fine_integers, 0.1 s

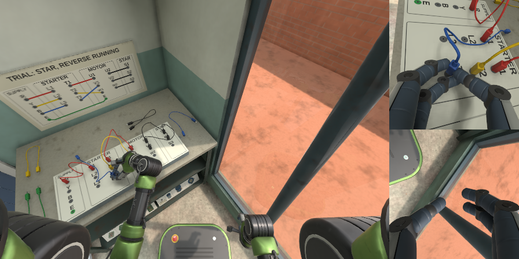R 194 -221 695, 43 -6 -90, 89 -16 43, 24, tips 0 -21 145, 12 20 147, -12 20 146. L 381 369 856, -17 76 -63, 92 34 16, 0, tips 0 7 143, 12 -14 148, -12 4 144. Base. Head 0 53. Camera 105 0 1551, 61 0 -80, 0 -100 0
19403,-22122,69498,21322,17817,4188,2359,0,-2093,14537,1151,1951,14671,-1152,2002,14649,38077,36934,85593,-12854,-20122,-8040,0,0,709,14278,1151,-1399,14831,-1151,405,14380,0,0,0,-3,9205

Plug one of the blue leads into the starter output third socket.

19391,-22117,69504,21333,17823,4190,2396,0,-2118,14544,1152,1984,14680,-1152,2049,14682,38082,36928,84779,-12827,-20167,-8041,0,0,-222,13870,1152,380,14118,-1151,881,14137,-5,14,-3,-5,9206
